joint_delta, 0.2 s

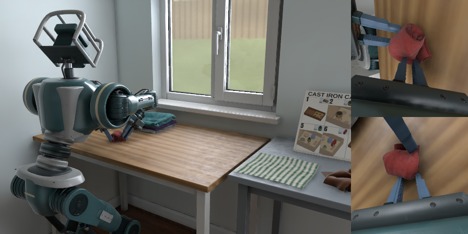R joints 85 -9 -98 107 -117 103 152, 326 85 788, 43 -14 -89, -57 -81 -15, 28. L joints 89 4 -109 65 128 -104 134, 379 28 789, -67 18 -72, 69 -19 -69, 14. Torso joints 263. Base. Camera -847 -1060 1291, 82 51 -24, 53 -85 -1

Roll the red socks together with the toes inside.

R498499503498500504502500 L503501502500502496501501 B500500500
